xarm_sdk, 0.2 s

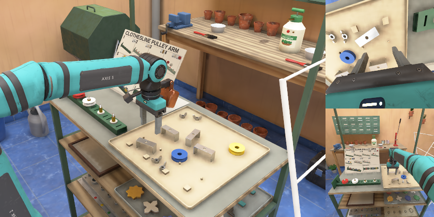R 508 66 75, 0 1 -100, -7 100 1, 69. Camera -21 -685 667, 53 69 -49, 80 -61 2
arm.set_servo_cartesian([508.0, 65.7, 75.4, 179.3, 0.0, -175.9])
arm.set_gripper_position(534)

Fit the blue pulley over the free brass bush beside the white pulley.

arm.set_servo_cartesian([520.2, 3.4, 69.4, 180.0, 0.1, -175.9])
